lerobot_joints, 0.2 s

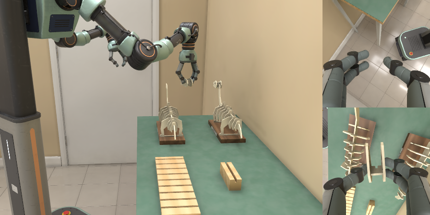R joints 21 38 88 37 -110 30, 499 -457 259, 0 0 -100, 86 -51 0, 24, tips 0 -21 145, 12 20 147, -12 21 146. L joints 45 -3 58 28 -107 -10, 609 94 266, -11 -49 -87, -94 33 -6, 25, tips 0 22 145, 12 -21 146, -12 -21 146. Torso joints 887. Base. Camera -698 -1189 568, 77 57 -30, 60 -80 1
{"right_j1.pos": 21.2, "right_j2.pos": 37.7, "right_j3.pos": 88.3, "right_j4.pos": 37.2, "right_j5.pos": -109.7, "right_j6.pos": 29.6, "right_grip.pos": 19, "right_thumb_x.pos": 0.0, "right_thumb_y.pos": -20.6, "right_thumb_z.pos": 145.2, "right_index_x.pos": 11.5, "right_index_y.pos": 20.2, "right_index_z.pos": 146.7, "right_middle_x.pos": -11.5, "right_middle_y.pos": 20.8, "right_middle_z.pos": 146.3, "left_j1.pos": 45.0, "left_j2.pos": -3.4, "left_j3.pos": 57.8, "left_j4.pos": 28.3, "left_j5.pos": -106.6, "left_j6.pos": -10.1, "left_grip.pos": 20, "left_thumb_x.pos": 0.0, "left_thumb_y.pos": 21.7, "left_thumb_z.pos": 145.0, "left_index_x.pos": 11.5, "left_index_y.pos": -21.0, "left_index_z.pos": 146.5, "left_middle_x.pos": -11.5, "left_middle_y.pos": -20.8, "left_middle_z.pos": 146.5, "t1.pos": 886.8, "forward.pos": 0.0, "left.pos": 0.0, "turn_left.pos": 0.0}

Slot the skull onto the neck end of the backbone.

{"right_j1.pos": 21.0, "right_j2.pos": 37.9, "right_j3.pos": 88.4, "right_j4.pos": 37.6, "right_j5.pos": -109.4, "right_j6.pos": 29.7, "right_grip.pos": 7, "right_thumb_x.pos": 0.0, "right_thumb_y.pos": -5.5, "right_thumb_z.pos": 140.1, "right_index_x.pos": 11.5, "right_index_y.pos": 7.1, "right_index_z.pos": 142.1, "right_middle_x.pos": -11.5, "right_middle_y.pos": 8.5, "right_middle_z.pos": 142.3, "left_j1.pos": 44.9, "left_j2.pos": -3.5, "left_j3.pos": 58.1, "left_j4.pos": 28.1, "left_j5.pos": -106.7, "left_j6.pos": -10.0, "left_grip.pos": 20, "left_thumb_x.pos": 0.0, "left_thumb_y.pos": 22.2, "left_thumb_z.pos": 145.0, "left_index_x.pos": 11.5, "left_index_y.pos": -21.1, "left_index_z.pos": 146.4, "left_middle_x.pos": -11.5, "left_middle_y.pos": -20.9, "left_middle_z.pos": 146.4, "t1.pos": 886.8, "forward.pos": -2.4, "left.pos": 29.5, "turn_left.pos": 5.4}
